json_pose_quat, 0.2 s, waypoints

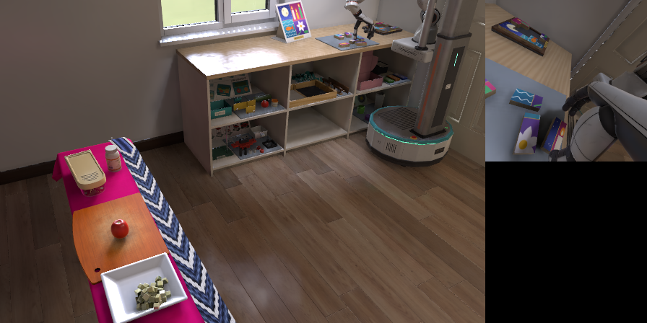R 397 278 71, 0 -2 -100, -25 -97 1, 90, tips 21 11 176, 34 122 178, 9 122 178, -14 57 94, -31 55 84. Base. Camera -2009 2561 1005, 74 -39 -54, -46 -89 1
{"arm": {"position": [0.397, 0.278, 0.071], "rotation": [0.008, 0.992, -0.128, 0.002], "gripper": 0.090, "thumb": [0.021, 0.011, 0.176], "index": [0.034, 0.122, 0.178], "middle": [0.009, 0.122, 0.178], "ring": [-0.014, 0.057, 0.094], "little": [-0.031, 0.055, 0.084]}, "base": [0.000, 0.000, 0.000]}

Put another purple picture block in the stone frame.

{"arm": {"position": [0.395, 0.283, 0.070], "rotation": [0.002, 0.992, -0.129, -0.002], "middle": [0.009, 0.121, 0.178], "little": [-0.030, 0.055, 0.084]}}
